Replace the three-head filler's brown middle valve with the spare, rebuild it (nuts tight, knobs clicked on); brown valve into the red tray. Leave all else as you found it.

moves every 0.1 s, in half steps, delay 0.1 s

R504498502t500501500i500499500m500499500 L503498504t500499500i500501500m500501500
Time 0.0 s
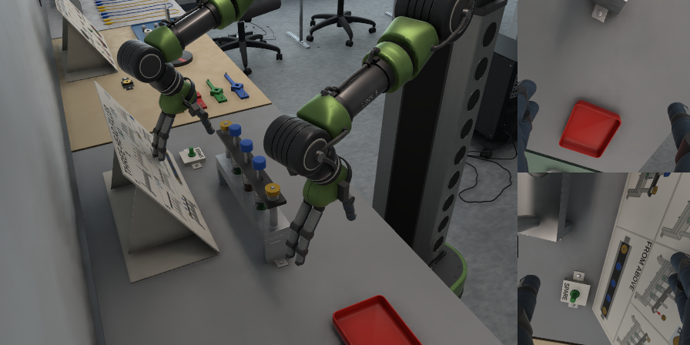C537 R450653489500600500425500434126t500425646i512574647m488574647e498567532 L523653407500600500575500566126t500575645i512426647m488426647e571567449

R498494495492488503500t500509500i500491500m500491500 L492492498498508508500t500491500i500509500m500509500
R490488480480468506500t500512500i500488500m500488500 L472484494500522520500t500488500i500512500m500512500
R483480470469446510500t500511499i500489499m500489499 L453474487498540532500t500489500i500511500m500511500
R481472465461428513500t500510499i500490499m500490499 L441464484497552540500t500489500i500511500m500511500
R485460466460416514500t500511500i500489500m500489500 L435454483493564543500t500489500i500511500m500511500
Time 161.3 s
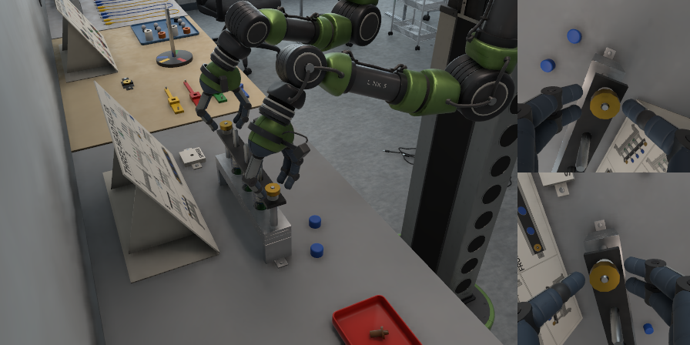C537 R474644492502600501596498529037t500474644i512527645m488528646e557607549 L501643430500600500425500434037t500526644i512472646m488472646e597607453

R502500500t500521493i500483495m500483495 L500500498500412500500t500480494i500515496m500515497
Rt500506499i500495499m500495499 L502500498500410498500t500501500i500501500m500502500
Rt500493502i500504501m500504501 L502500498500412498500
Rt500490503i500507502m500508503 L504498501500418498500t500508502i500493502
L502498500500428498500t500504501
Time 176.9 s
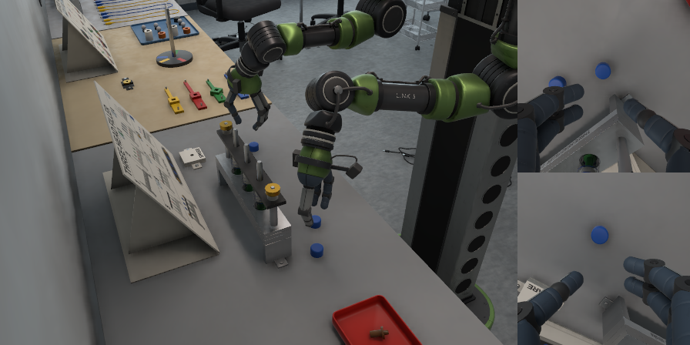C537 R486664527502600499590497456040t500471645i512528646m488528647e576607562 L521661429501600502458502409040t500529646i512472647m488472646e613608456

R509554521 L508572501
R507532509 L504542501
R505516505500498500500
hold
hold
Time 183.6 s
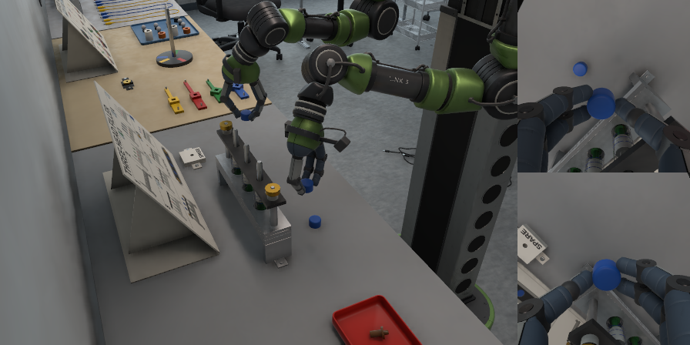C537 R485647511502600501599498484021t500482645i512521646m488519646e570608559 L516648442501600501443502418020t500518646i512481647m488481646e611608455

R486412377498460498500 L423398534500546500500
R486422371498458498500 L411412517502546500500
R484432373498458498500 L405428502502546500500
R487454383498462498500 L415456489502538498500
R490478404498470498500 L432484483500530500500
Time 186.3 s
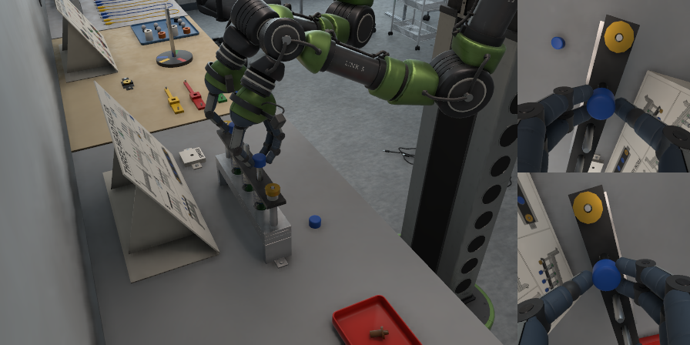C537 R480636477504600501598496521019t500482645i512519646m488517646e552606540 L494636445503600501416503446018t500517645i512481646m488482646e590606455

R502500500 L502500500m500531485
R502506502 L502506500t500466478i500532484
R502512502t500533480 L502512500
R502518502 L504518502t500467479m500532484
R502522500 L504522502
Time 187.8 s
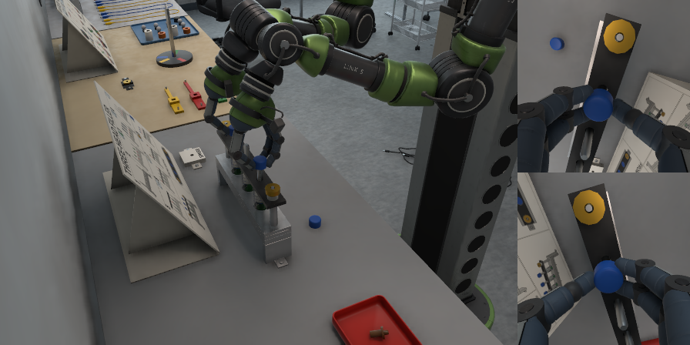C537 R480639477504600502598496521015t500485643i512519645m488517645e551606540 L493639444504600500416503446015t500514643i512481646m488482646e589606455

hold
hold
R502484500 L502484500
R502470500 L502472500
R502462500 L502462500
R504464501 L502464500
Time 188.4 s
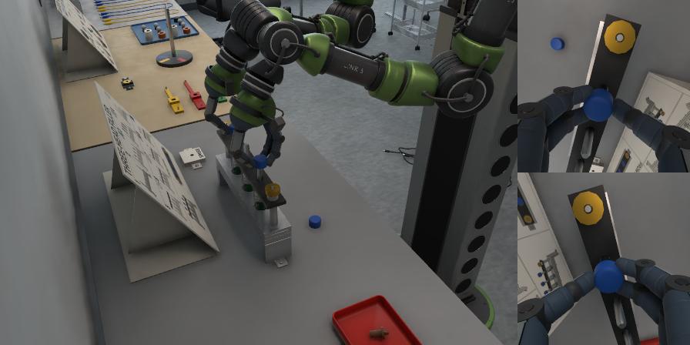C537 R480637477504600502598496521015t500486643i512519646m488517645e552606540 L494637445503600500416503446015t500514643i512481646m488482646e589606455

L502474500
R502486500
hold
hold
hold
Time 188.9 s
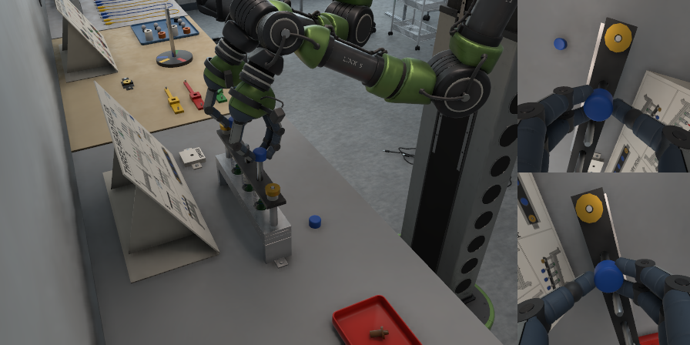C537 R480633477504600502598496521015t500486643i512519646m488517645e551605539 L494634444504600500416503446015t500514643i512481646m488482646e588605455

R504506502 L504506502
R504518502 L502518502
R504528502 L504528502
R502532500 L502534500
R500526500 L502526500
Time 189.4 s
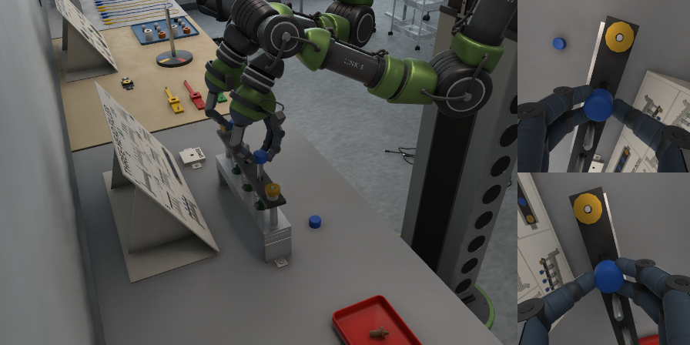C537 R480636477504600502598496521015t500486642i512519646m488517645e551605540 L494636445503600500416503446015t500514643i512482646m488482646e589605455

hold
hold
Ri500469485m500471485
hold
hold
R502496500t500525487i500476490m500477490 L502498500t500473485i500524489m500524490
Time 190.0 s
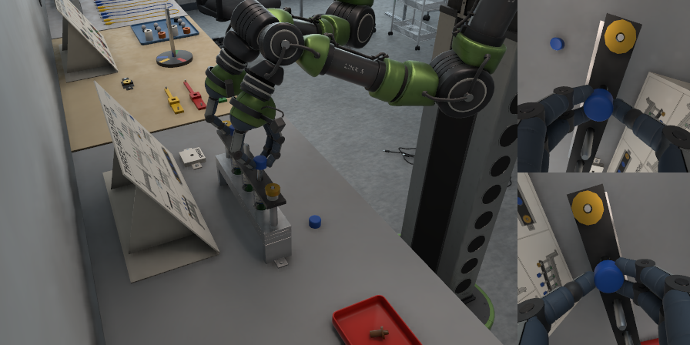C537 R480639477504600502598496521015t500486642i512519646m488517645e552606541 L494639445503600500416503446015t500514643i512482646m488483646e590606455

Rt500509496i500491497m500492497 L502496500t500490496i500509497m500508497
Rt500499500i500501500m500501500 Lt500501500i500499500m500499500
R502494500t500498500i500502500m500502500 L502496500t500502500i500498500m500498500
Rt500498500i500503500m500503500 L502496500t500502500i500497500m500498500
Rt500497500i500503500m500504500 Lt500503500i500497500m500497500
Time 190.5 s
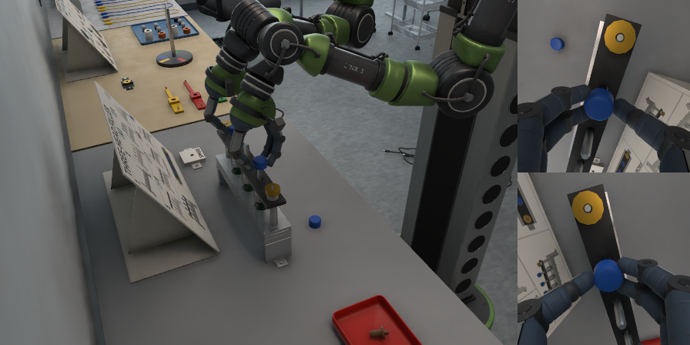C537 R480638477504600502598496521022t500482643i512523646m488520646e552606540 L494638445503600500416503446021t500518644i512478647m488480646e590606455

Rt500491501i500506500m500508500 Lt500510501i500493500m500492500
Rt500490502 Lt500511501m500492500
Ri500503500m500505501 Lt500508501i500496500m500495500
Li500499500
L502498500t500501501
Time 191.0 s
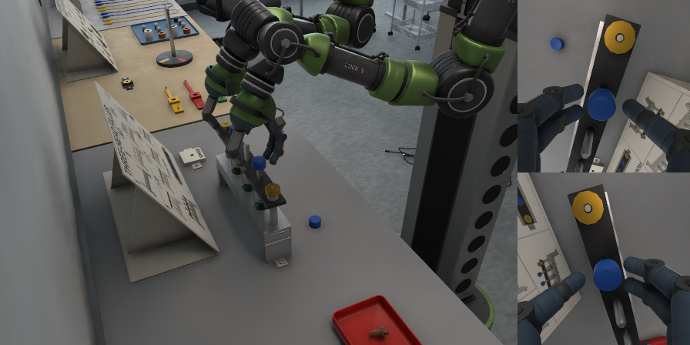C537 R480638477504600502598496521038t500472645i512528646m488527646e552606540 L494638445503600500416503446039t500528645i512472647m488472646e590606455

R502484502 L502480500
R502464502 L504458501
R505444511500502500500 L512436504500496500500
R507434521500506500500 L523426507500488502500
R514434550500514502500 L543442512500476502500
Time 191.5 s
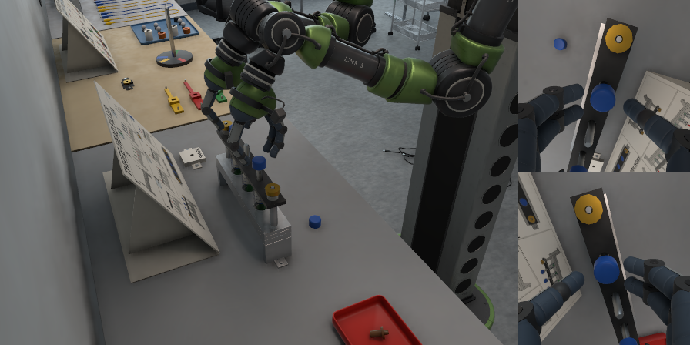C537 R480633477504600502598496521039t500472645i512528646m488528647e551605540 L494632445503600500416503445039t500529646i512472647m488472646e589605455

R522438579499522504500 L564470516500464502500
R531448607499530504500 L582510519500454500500
R535458621499536504500 L590544522502448500500
R536466628501538504500 L590574520500448500500
R536472630501538504500 L586596519500450500500
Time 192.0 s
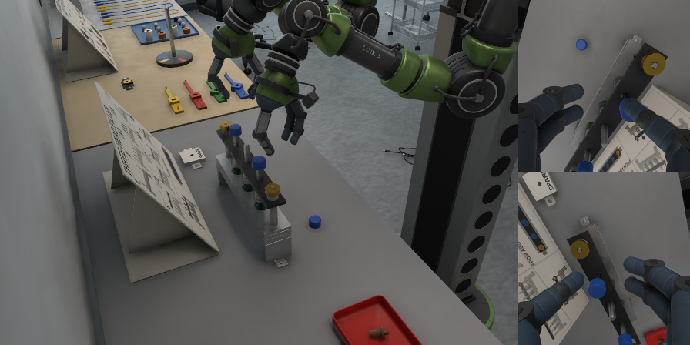C537 R484623493502600500600498505039t500472645i512528646m488528647e555607545 L507630448502600501433502426039t500529646i512472647m488472646e596607456

R532478625502536502500 L579612516500456500500
R531484617500534502500 L569622515500462502500
R526488596500528502500 L557630511500468502500
R521492571502522502500 L547636510500474500500
R512494544 L535634509500480500500
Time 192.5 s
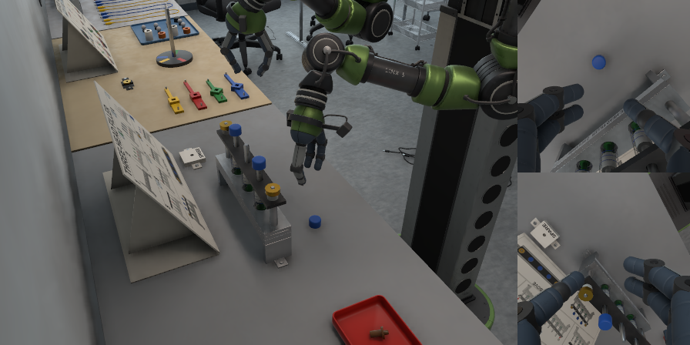C537 R490619515500600500599500483039t500472645i512528646m488528647e566608556 L520652451501600502455502411039t500529646i512472647m488472646e611608455

R507498523502508500500 L526628505
L516606502500492500500
L510578501
L506548501
hold
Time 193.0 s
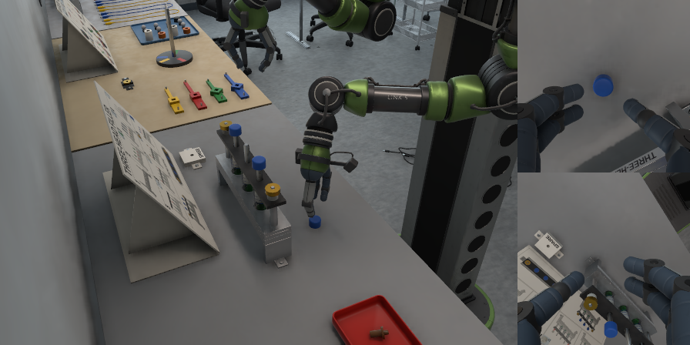C537 R491619519500600500598500478039t500472645i512528646m488528647e568608558 L523673451501600502462502408039t500529646i512472647m488472646e615608455

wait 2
R502498500
hold
L502500500
L502518500
L500540500500500502500
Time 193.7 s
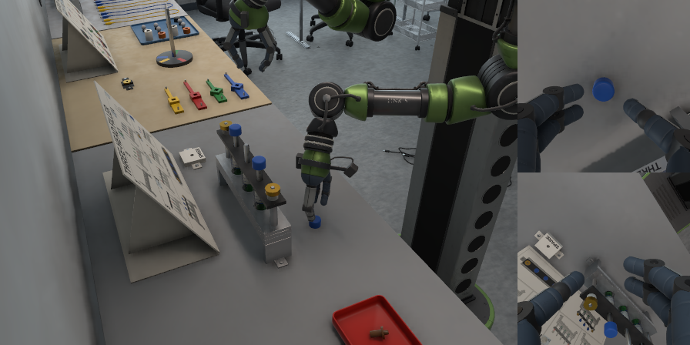C537 R491619519500600501598500478039t500472645i512528646m488528647e568608558 L524675451501600502462502408039t500529646i512472647m488472646e615608455

L500552500
L500552500
L502538500
hold
L502510500
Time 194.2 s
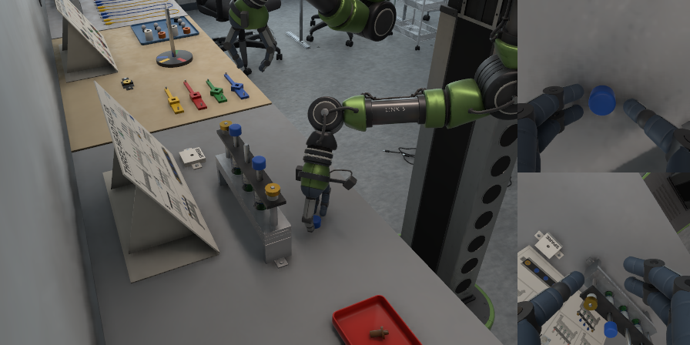C537 R491619519500600500598500478039t500472645i512528646m488528647e568608558 L523684451500600502462502408039t500529646i512472647m488472646e613608455

hold
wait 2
Lt500495500i500505500m500504500
hold
L502500500t500495500i500505500m500504500
Lt500495500i500505500m500504500
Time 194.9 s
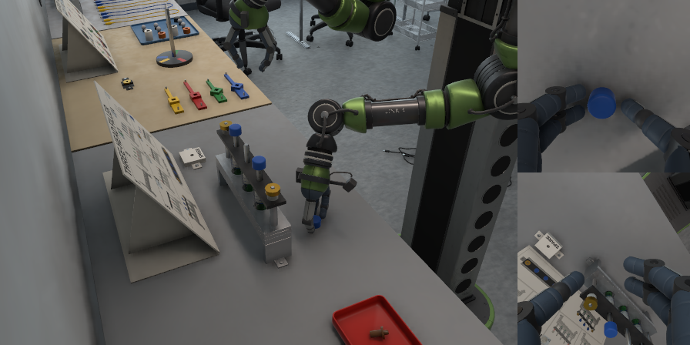C537 R491619519500600500598500478039t500472645i512528646m488528647e568608558 L523685451500600502462502408033t500525646i512475647m488475646e613608455

Lt500495500i500505500m500504500
Lt500495500i500505500m500504500
Lt500495500i500505500m500504500
Lt500499500i500501500m500504501
Lm500504500
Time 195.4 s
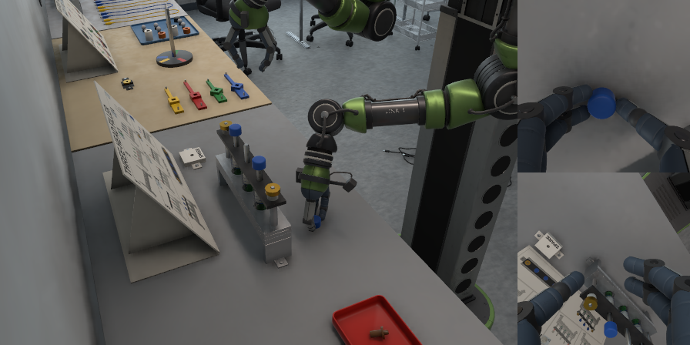C537 R491619519500600500598500478039t500472645i512528646m488528647e568608558 L523685451500600502462501408022t500520646i512480647m488480646e613608455

Lt500497499i500503499m500501500
Lt500494498i500506498m500502499
Lt500493498
hold
Lm500503499
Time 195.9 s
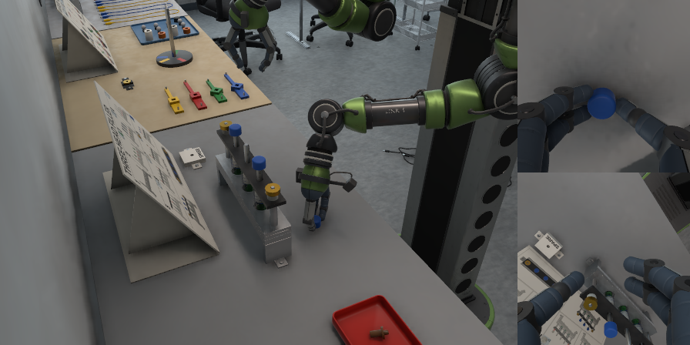C537 R491619519500600500598500478039t500472645i512528646m488528647e568608558 L523685451500600502462502408020t500519646i512481647m488481647e613608455

hold
hold
L502490500
L502482500
L502476500
L502476500
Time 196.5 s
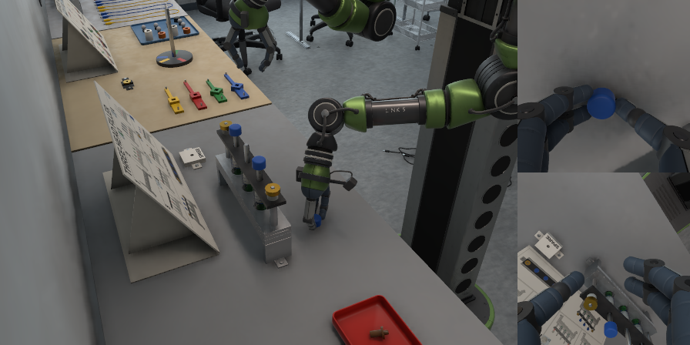C537 R491619519500600500598500478039t500472645i512528646m488528647e568608558 L524684451500600502462502408020t500519646i512481647m488481647e613608455

hold
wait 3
L500498500
hold
hold
hold
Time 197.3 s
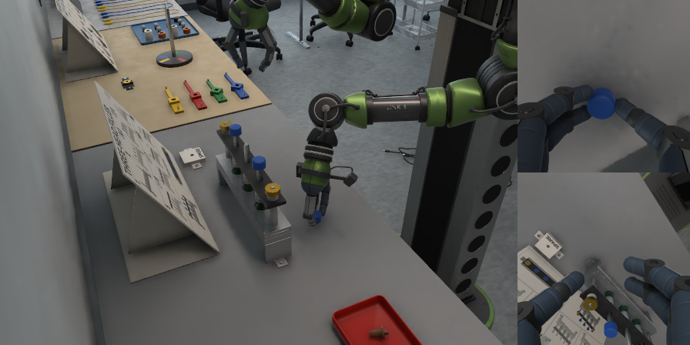C537 R491619519500600500598500478039t500472645i512528646m488528647e568608558 L523681451500600502462502408020t500519646i512481647m488481647e614608455

L499474506
L496446514500502500500
L484412530502504500500
L474390545502506500500
L458378557502508498500
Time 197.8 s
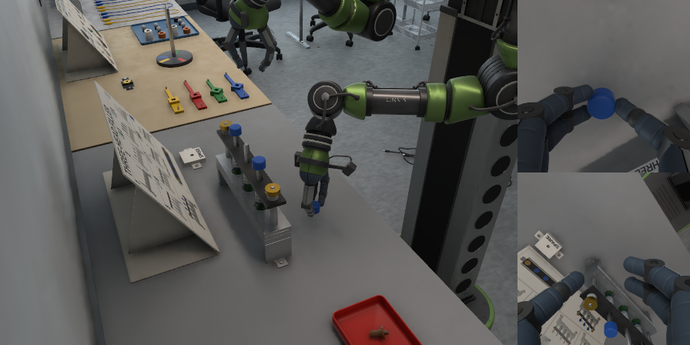C537 R491619519500600501598500478039t500472645i512528646m488528647e568608558 L522673453500600502461502408020t500519646i512481647m488481647e614608455

L448374562500510498500
L436374558500510498500
L427376551502512498500
L416378538502512498500
L408382522502512498500
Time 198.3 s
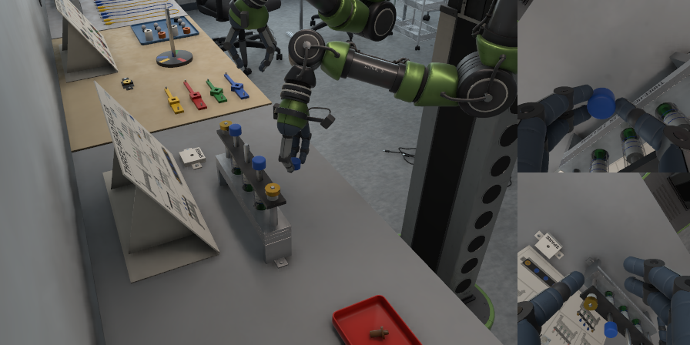C537 R491619519500600500598500478039t500472645i512528646m488528647e568608558 L509648465501600503454503411020t500519646i512481647m488481647e599607458

L399390503502514498500
L395402484502514498500
L405428472502512500500
L422458466502508500500
L449490473
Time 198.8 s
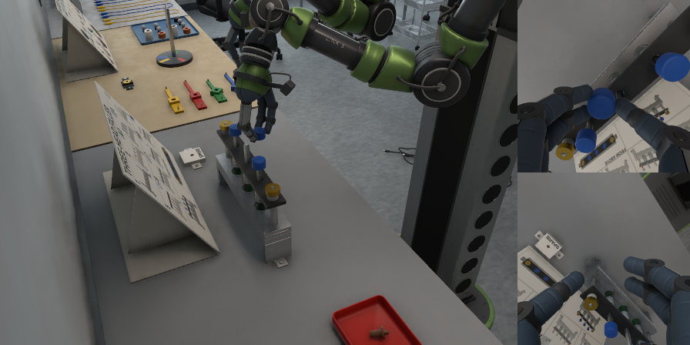C537 R491619519500600500598500478039t500472645i512528646m488528647e568608558 L492632464502600504448504415020t500519646i512481647m488481647e582603461

L472512482
L491518493500502502500
hold
hold
hold
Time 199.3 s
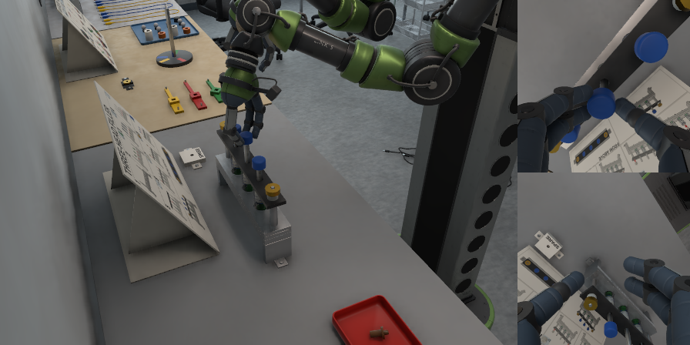C537 R491619519500600500598500478039t500472645i512528646m488528647e568608558 L487633461502600504446504416020t500519646i512481647m488481647e577602461

hold
L500506498
L500512498500500498500
L502516498
L502516500
Lt500496499i500505499m500504498
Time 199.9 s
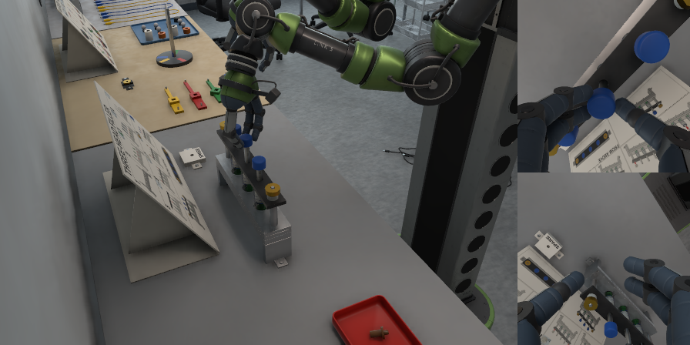C537 R491619519500600500598500478039t500472645i512528646m488528647e568608558 L487635461502600504446505416020t500519646i512481647m488481647e577602461

hold
hold
hold
Lt500492497i500507498m500506498
Lt500479491i500517494m500515495
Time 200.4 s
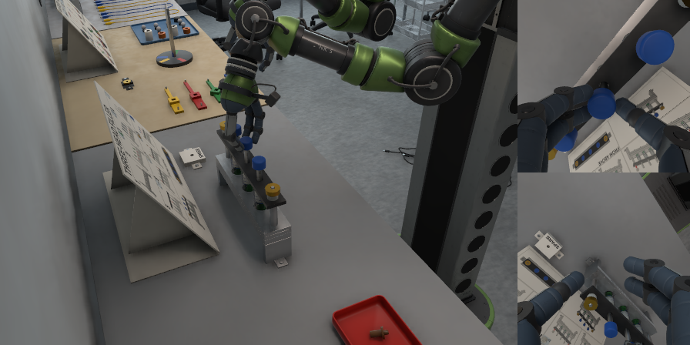C537 R491619519500600500598500478039t500472645i512528646m488528647e568608558 L487636461503600504446505416020t500519646i512481647m488482646e577602460

Lt500467482i500527488m500525489
L502500498t500463477i500532484m500530485
L502506498i500533483m500530484
L502512498t500466479
L504518501498500500500t500467480
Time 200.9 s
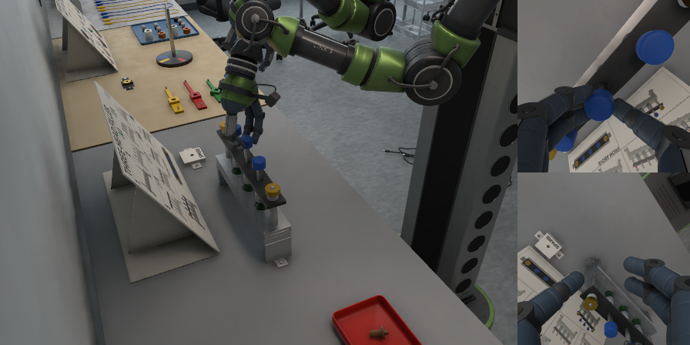C537 R491619519500600500598500478039t500472645i512528646m488528647e568608558 L487636461503600504446505416015t500514644i512482647m488483645e577602460

L504520501
L504522501
L504524501498500500500
L504522501498500500500
L504514501
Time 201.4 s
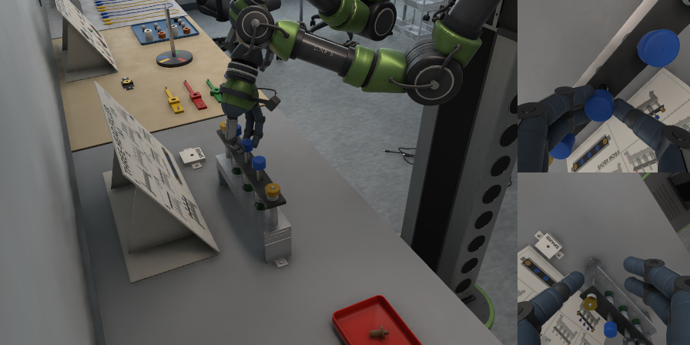C537 R491618519500600500598500478039t500472645i512528646m488528647e568608558 L487639461502600503446504416014t500515643i512483646m488483645e578602460

L504506499t500466478i500531485m500528487
L504498499
L504496499
hold
hold
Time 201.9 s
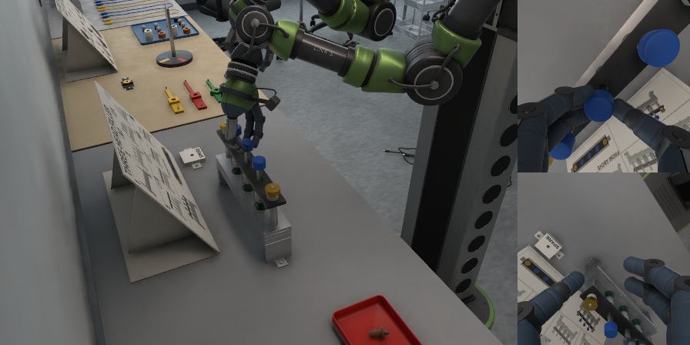C537 R491619519500600500598500478039t500472645i512528646m488528647e568608558 L487639461503600503446504416014t500514643i512482646m488483645e578602461

hold
hold
hold
L500498500i500532484m500530486
hold
L500490500
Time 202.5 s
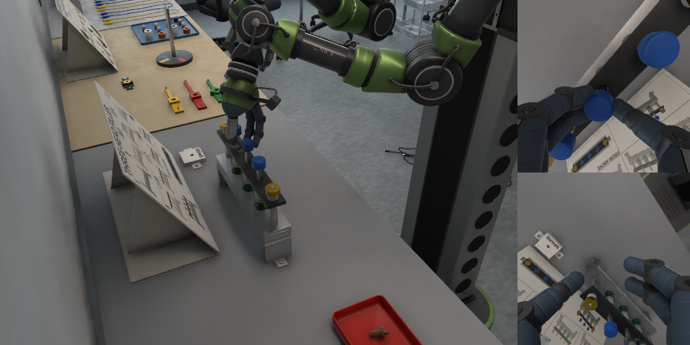C537 R491619519500600500598500478039t500472645i512528646m488528647e568608558 L487638461503600503446504416015t500514643i512482646m488483645e578602461

L502478500
L502466500
L502464500
L502470500
L502480498
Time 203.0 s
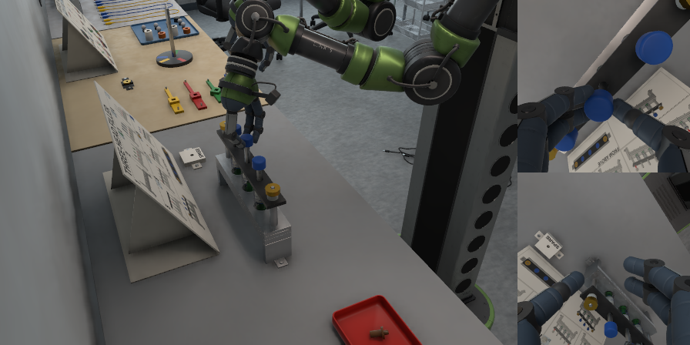C537 R491619519500600500598500478039t500472645i512528646m488528647e568608558 L487635461503600503446504416015t500514643i512482646m488483646e577602461

hold
hold
hold
hold
L502504500
L502518500
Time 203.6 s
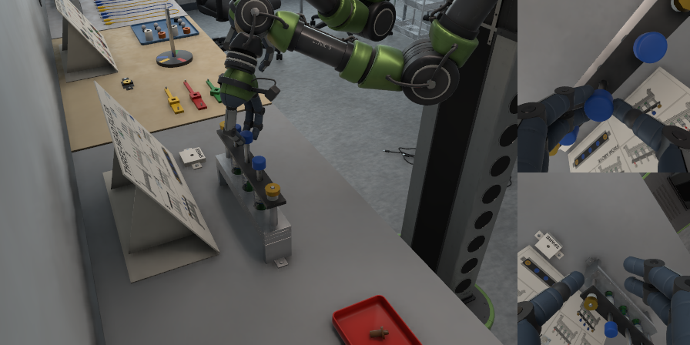C537 R491619519500600500598500478039t500472645i512528646m488528647e568608558 L487634461503600503446504416015t500514643i512482646m488483646e577602461

L502528500
L504534501
L502526498
hold
hold
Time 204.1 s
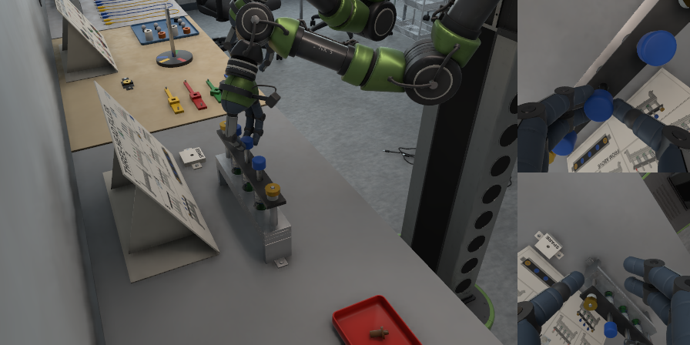C537 R491619519500600500598500478039t500472645i512528646m488528647e568608558 L487638461503600503446504416015t500514643i512482646m488483646e578602461

hold
hold
Lt500474486i500525489m500523490
L502496500t500491496i500509497m500508497
Lt500501500i500499500m500499500
Lt500502500i500498500m500498500
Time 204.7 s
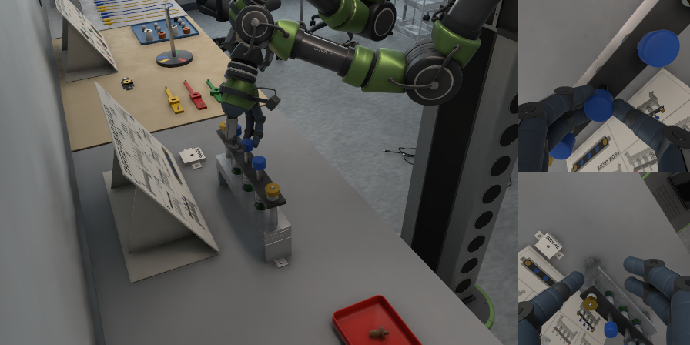C537 R491619519500600500598500478039t500472645i512528646m488528647e568608558 L487638461503600503446504416017t500516644i512482647m488482646e578602461

L502496500t500502500i500497500m500497500
Lt500503500i500496500m500497500
Lt500510501i500491500m500492500
Lt500510501m500492500
Li500496500m500495500
